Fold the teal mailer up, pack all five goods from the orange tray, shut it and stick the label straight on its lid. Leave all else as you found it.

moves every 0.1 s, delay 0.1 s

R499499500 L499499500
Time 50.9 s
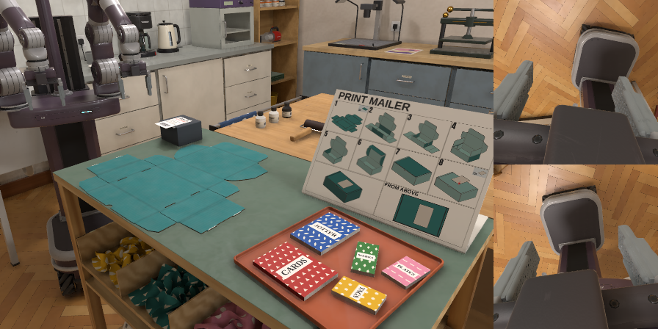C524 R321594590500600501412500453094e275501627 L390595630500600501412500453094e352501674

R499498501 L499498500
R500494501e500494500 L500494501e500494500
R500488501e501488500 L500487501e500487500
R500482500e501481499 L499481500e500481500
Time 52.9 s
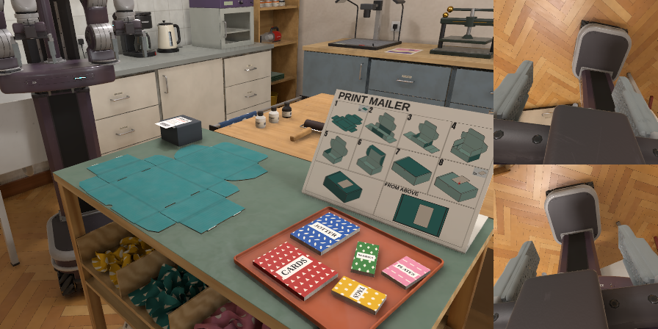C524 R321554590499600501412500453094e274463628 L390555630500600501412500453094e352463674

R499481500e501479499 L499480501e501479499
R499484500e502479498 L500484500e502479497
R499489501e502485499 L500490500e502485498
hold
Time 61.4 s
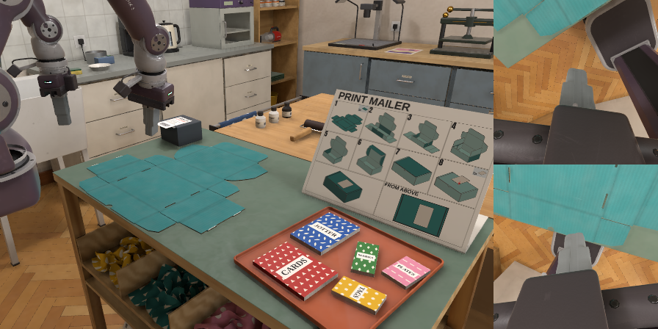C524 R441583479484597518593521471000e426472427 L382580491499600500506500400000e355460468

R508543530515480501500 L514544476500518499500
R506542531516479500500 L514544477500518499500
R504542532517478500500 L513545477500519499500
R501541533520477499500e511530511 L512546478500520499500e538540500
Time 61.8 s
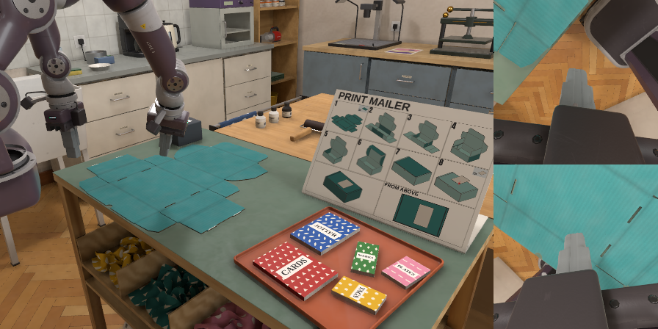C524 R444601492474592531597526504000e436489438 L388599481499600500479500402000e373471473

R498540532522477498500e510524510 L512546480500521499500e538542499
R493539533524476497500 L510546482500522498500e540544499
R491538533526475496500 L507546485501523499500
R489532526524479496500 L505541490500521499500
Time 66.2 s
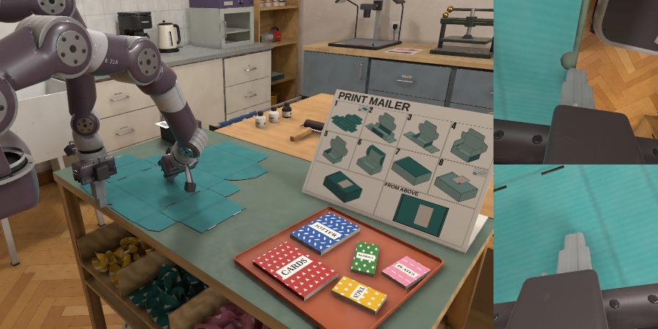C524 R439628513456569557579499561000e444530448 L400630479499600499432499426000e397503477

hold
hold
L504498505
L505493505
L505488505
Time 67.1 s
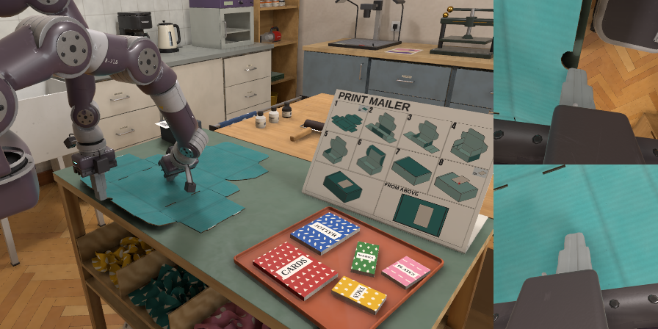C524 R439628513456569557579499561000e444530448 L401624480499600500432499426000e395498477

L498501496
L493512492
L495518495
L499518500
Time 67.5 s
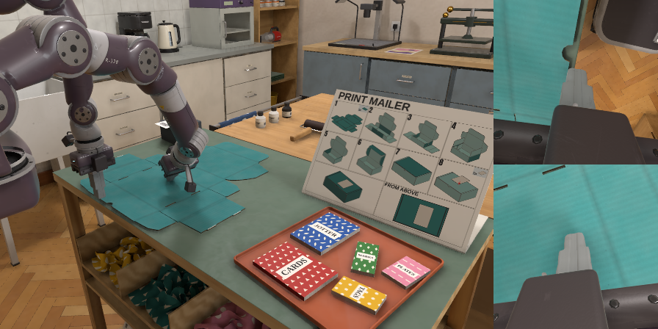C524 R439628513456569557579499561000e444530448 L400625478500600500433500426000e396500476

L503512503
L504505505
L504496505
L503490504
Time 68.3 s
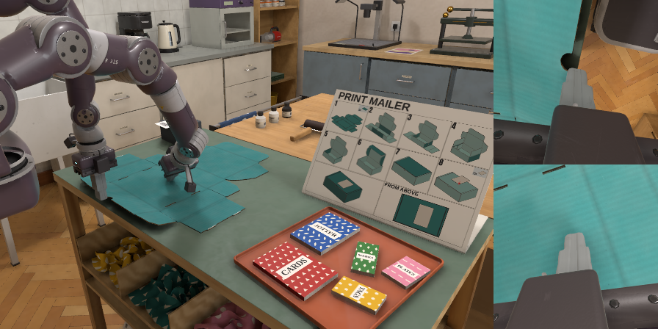C524 R439628513456569558579499561000e444530448 L401624480499600500432499426000e395498477

L517479518
L520483522
L524491525
L527498528
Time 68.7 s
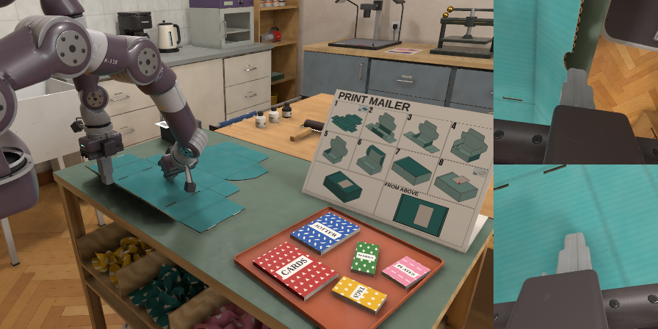C524 R439628513457569557579499561000e444531448 L407614486498600499433498426000e391490479

L527507529
L525512528
L523517525
L519522521
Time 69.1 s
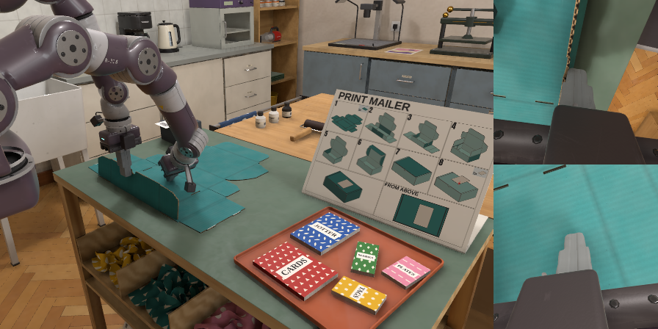C524 R439628513456569557579499561000e444530448 L417617497499600499433499426000e394497484

L514523516
L509521511
L506518508
L504513505
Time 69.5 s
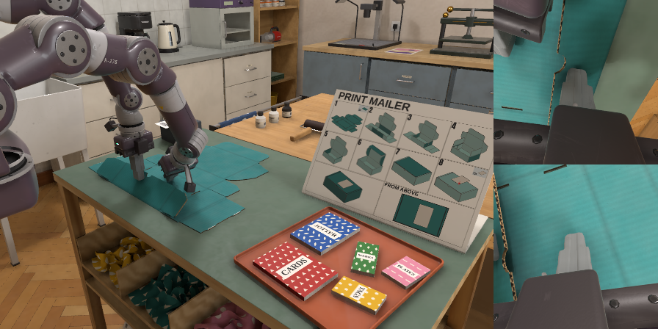C524 R439628513457569557579499561000e444531448 L421622501499600499433499426000e396503487

L500504501
L495494495
L486484485
L478477477
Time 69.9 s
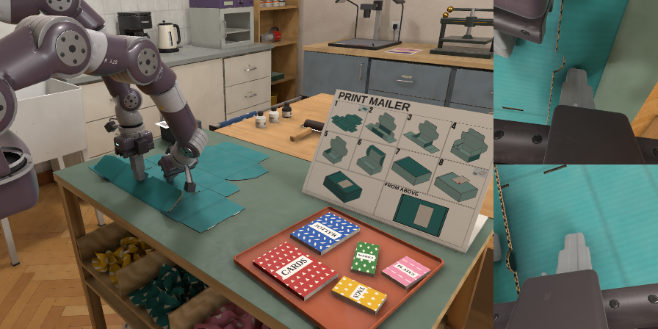C524 R439628513456569557579499561000e444530448 L420620500500600500433500426000e394499485

L477473475
L480473479
L487478487
L493483493
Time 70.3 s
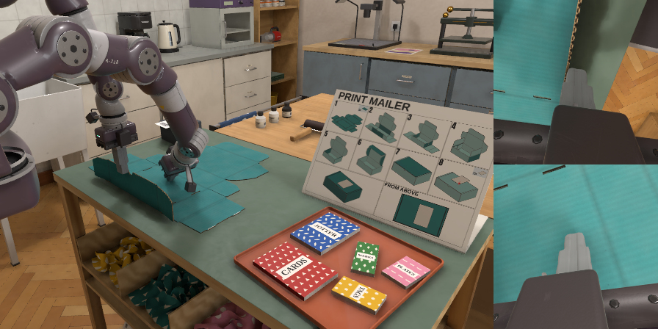C524 R439628513456569557579499561000e444530448 L412611492501600500433501426000e390489480

L498491498
L500497500
hold
L500500500
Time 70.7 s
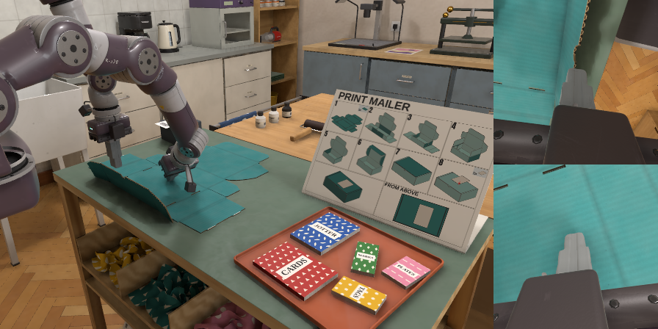C524 R439628513456569557579499561000e444530448 L411606490500600500433500426000e387485478

R496512497 L499500501500498500500
R497507496495501500500 L496500506500492500500
R499500495493503499500 L493500513500484500500
R504488494491505499500 L487499521500470500500
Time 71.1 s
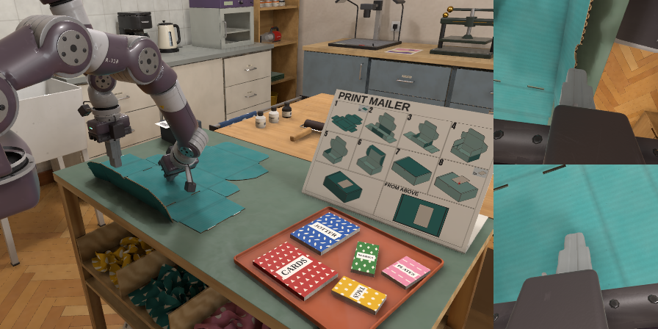C524 R439628513457570556579500561000e444530448 L410606491500600500436500423000e387485478

R509475491489507499500 L481498527500459500540
R514466488489508499500 L477498529501451500540
R517467484488509500500 L476499529501448500536
R519471478485515504500 L478499527501447500500
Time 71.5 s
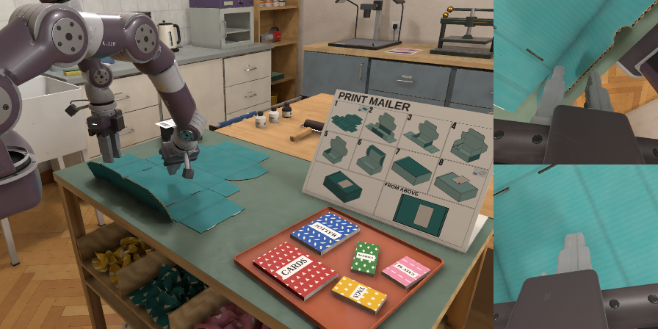C524 R443620510462578550585507553000e443517447 L403606501500600500485500401041e382484485

R519476472480523508500 L480499525501447499500
R516483465476532512500 L481500522501447499500
R514487461473538514540 L482500519500447500500
R511489460472542513540 L483500516500447500500
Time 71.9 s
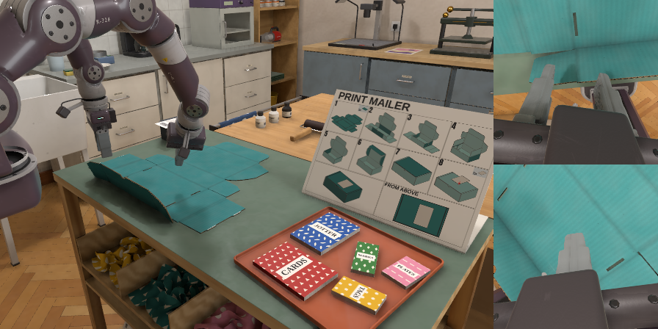C524 R451610499468586539595526519000e445504442 L395606512501600501558500419048e376484492

R509491461472544511533 L484500514501447499500
R507493463472545509500 L485500511501448499500
R505494464474546507500 L486500507500448499500
R503495465476548504500 L487501504500447499500
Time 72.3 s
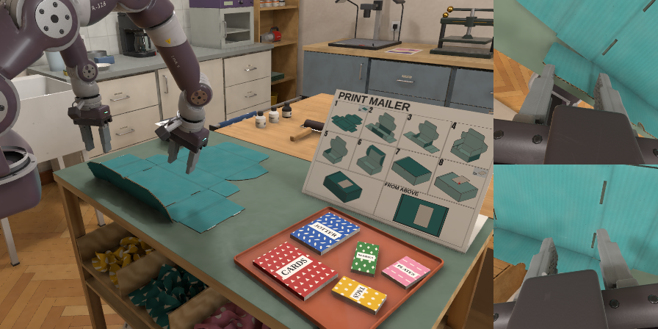C524 R455606484473594522579535450048e445496438 L388606518501600502598500482048e371484496

R500497467479549501500 L489501502501448499500
R497499469483550499500 L490501499501450499500
R495500470486551496500 L492501497500455499500
R493502471488552495500 L494501497500467499500
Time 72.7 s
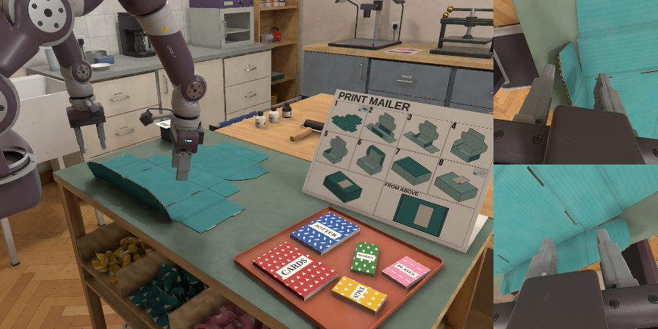C524 R455605470481598510524514404048e443489435 L384607520500600503584498554048e369484497

R491503473490552494500 L496500498500478499500
R489505476492550493500 L498500498500489500500
R488505480494546493500
R489505485497536494500
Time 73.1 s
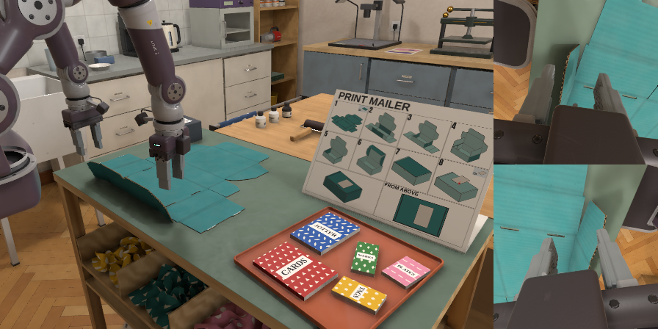C524 R452607458497600503446501416048e437484435 L382607519500600503559498581048e368484497

R492503490498524496500
R496501494499512498500
hold
R500500499500501500500
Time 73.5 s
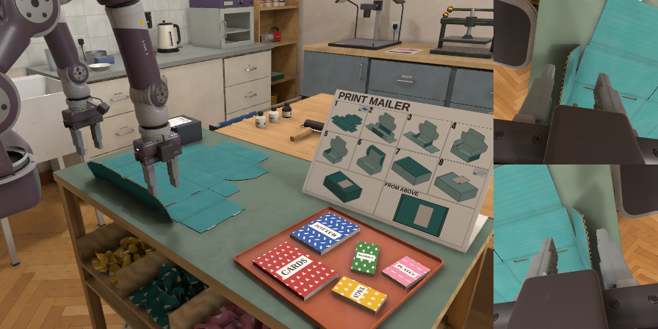C524 R449608455503600501424503435048e436484436 L382607519500600503560498580048e368484497

hold
hold
R499499499
R499499498 L499499499
R499498498 L499498498
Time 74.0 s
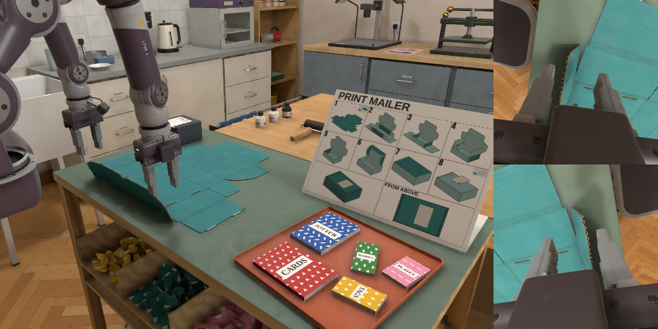C524 R449608455502600501423502436048e436484436 L382607519500600503560498580048e368484497

R499499498
hold
hold
hold
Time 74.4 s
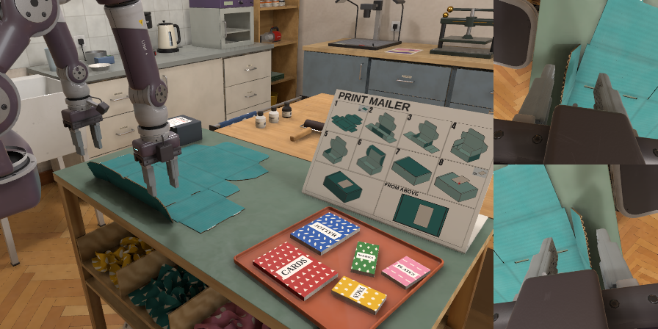C524 R449608455502600501423502436048e435484436 L382607519500600503560498580048e368484497

R499503498 L498503498
R497508496 L497508496500499500500
R497515496 L497516495500498500500
R498521497 L498521495501497499500
R500524498500501500500 L500523497
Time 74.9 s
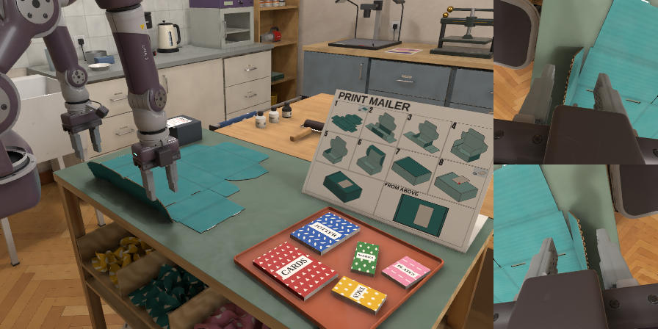C524 R448612454502600501423502436048e437489438 L381612517500600502558498581048e370489499

R501521500 L501521500500498500500
R502513501 L501514500
R501507500500500499460 L500507500500499500460
R500502499500500499460 L500501500501500499460
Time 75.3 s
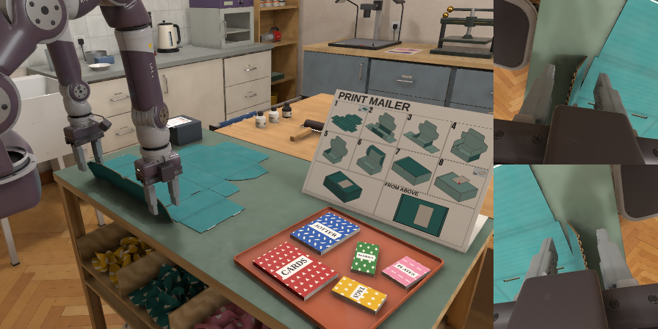C524 R449620454502600500423502436048e439495441 L381620517500600502556498583048e372495502

R500499500501498500460 L500499500501502500460
R503497501500491500484 L504497501500509500484
R507498501499482500500 L509498501500518501500
R511497505499470499500 L516497502500531501500
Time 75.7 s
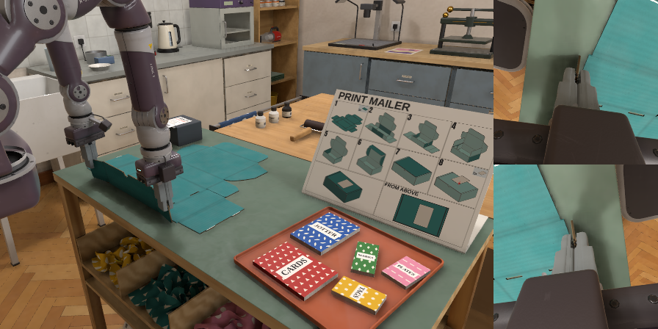C524 R449619454503600501426503433004e439494440 L382619518501600503560497580004e372494501

R513495508499459499500 L522494501500542501500
R512493511499453499500 L528492498501549501500
R509493513499450499500 L532493494501551501500
R505494515499451499500 L533495490501551501500
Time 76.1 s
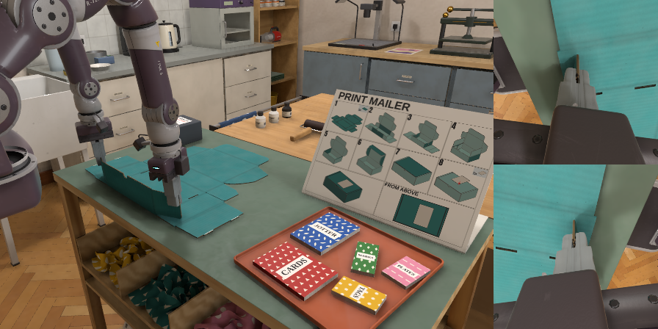C524 R455618457503600501471502404003e441493440 L390617519501600504593498536003e376494500

R500497515499451499500 L534496487501550501500
R496499515499451499500 L533498482501550500500
R492500513499451499500 L532500478501551500500
R487502510499451499500 L529502472501551500500
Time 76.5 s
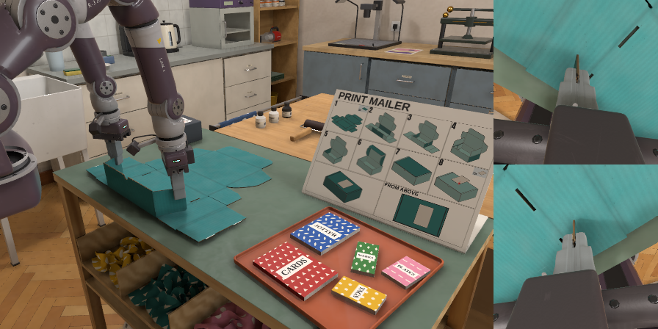C524 R456617464503600502550500413003e440494442 L405616514502600503589500455003e385494493

R484503507499451499500 L526502469501550500500
R481503503499451499500 L521503467501550501500
R478503500499451499500 L516503466501550501500
R475503499499450499500 L509502466501550500500
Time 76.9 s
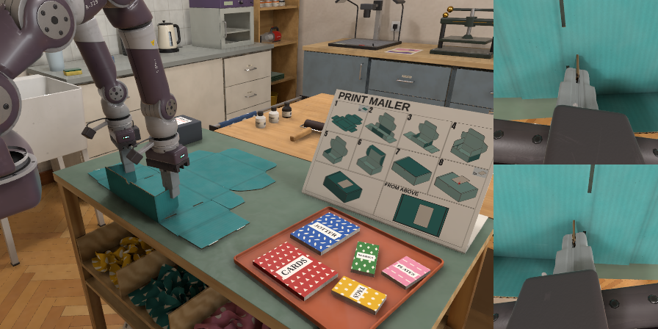C524 R450618466503600503591499458003e437495444 L414617503503600503544501410003e391496487

R475502497499452499500 L503501469500548500500
R477501496499460499500 L499500475500541501500
R482501496499469500500 L497500481500533501500
R490500498499483500500 L498499489500518500500
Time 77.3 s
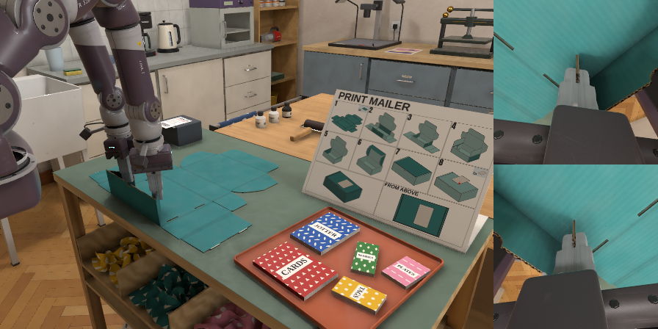C524 R441619466502600504597497525003e432494446 L417618491503600502477502403003e394495479

R498500500500498500500 L500499497500502500500
R507500502500516500500 L503499507500484499500
R515499503501530501500 L504499515499470499500
R522499502501542501500 L502498523499458499500
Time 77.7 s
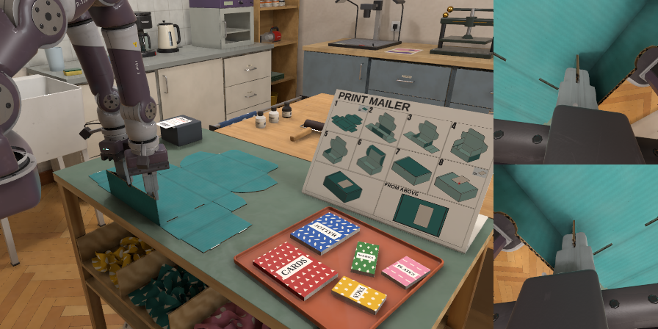C524 R441619465501600503597498526003e432494446 L417618491503600501476502403003e394496480

R526499499501549501500 L499498526499452499500
R526499495502550501500 L495498526499450498500
R523499491502546500500 L492499523500454499500
R517499491501535500500 L491499517500465499500
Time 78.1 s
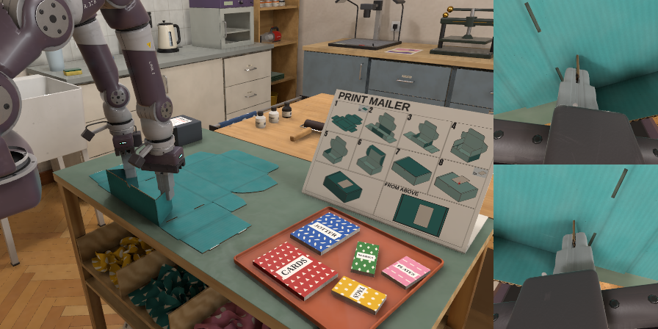C524 R451619464502600503591500459003e439495443 L416618501503600502543500409003e391496486

R511500494501524500500 L493499511500476499500
R506500497501513500500 L496499505500488500500
L499499501500496500500
hold
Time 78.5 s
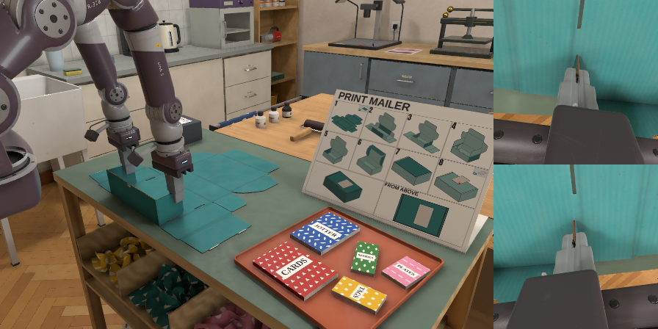C524 R455619462502600503575500434003e441495442 L413618505503600503567500426003e390496488

hold
R498494501498500498500 L499499500498500498500
R497487503496500495500 L498499501496500496500
R494477505493500492500 L496500502493499493500
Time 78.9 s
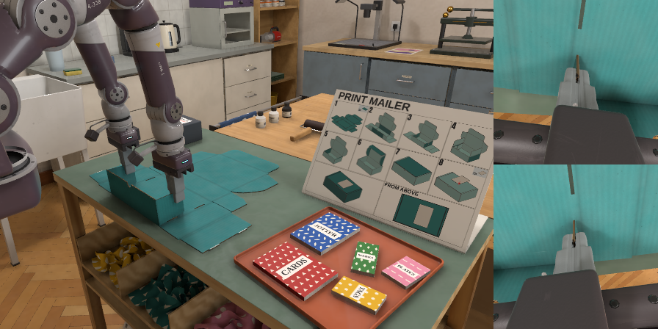C524 R455618462503600502575499434003e440495442 L413618505504600502567499426003e389496488

R491470507490500489500 L494500503490499490500
R489464510488501486500 L493501504488500488500
R488462513488501485500 L493502504487500487500
R487462515488501485500 L494503504487500487500
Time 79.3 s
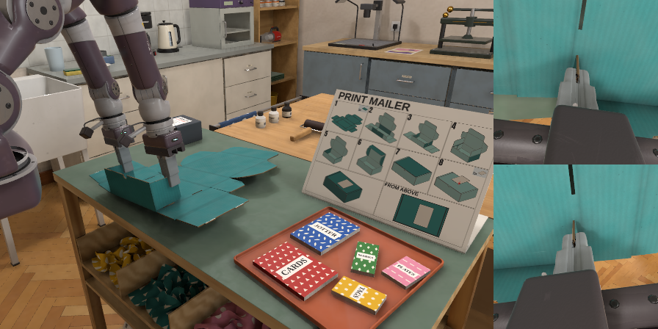C524 R452605465519597486573476436003e426487444 L411618507520597486565477428003e379499496

R485465516488500486500 L495503504487500488500
R485470515490500488500 L496503503488500489500
R488477513492500490500 L496503502491500491500
R494490506497500495500 L498502499497500497500
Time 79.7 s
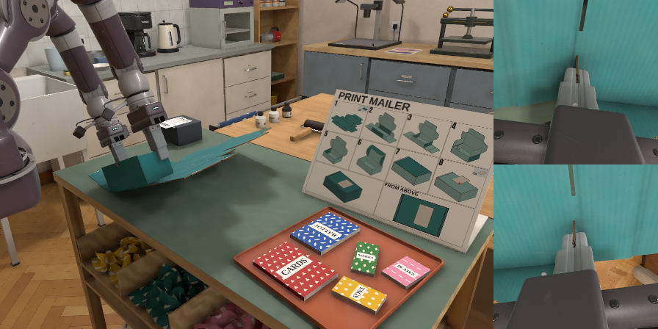C524 R446592471535589470567453442003e415486447 L410619509537588470559453434003e371506503

R501502499502500500500 L501501496503501504500
R508515492507500505500 L504500492509501511500
R512522488510500508500 L506500490513500515500
R512526488512501510500 L506499489516499517500
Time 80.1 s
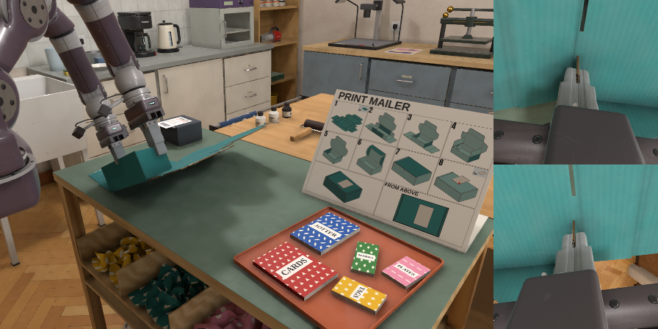C524 R447594470534589471568455442003e417486447 L410619509533591473560458432003e373504501

R511527489512501510500 L506499489517499517500
R509527491511501510500 L507496490516498516500
R508525492510501509500 L507494491514498514500
R506526493510502510500 L507487490513498513500
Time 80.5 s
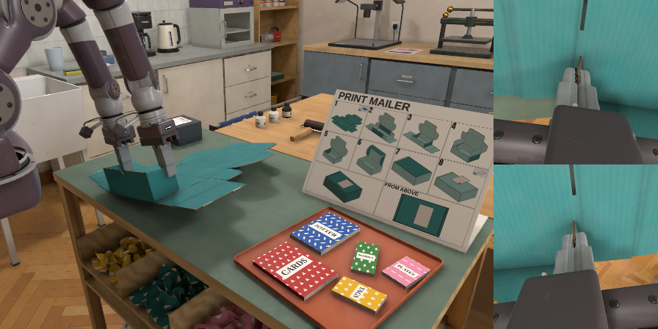C524 R452607465518598488574479437004e430488443 L412617506509599496566490425005e387495491

R505527494510502511500 L507479490514498513500
R503523494510502511500 L508474492514498511500
R503515495509502510500 L509475494512498509500
R503509496508502509500 L508477494510498507500
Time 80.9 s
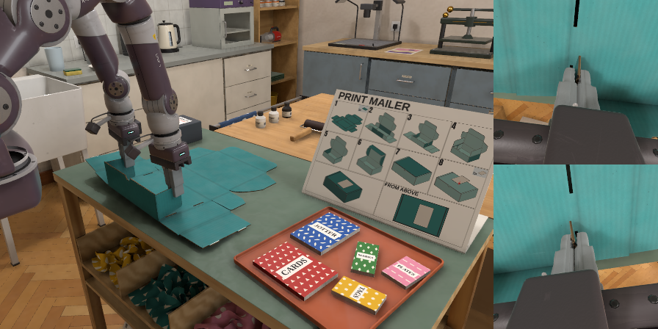C524 R455616463504600502576498435006e439493441 L414611503494599510565512425005e391491482

R504507495509501511500 L510476492510498507500
R504505493512501514500 L512472489511498509500
R503504492514501515500 L515469486513498510500
R504503493515501516500 L516469485513499510500
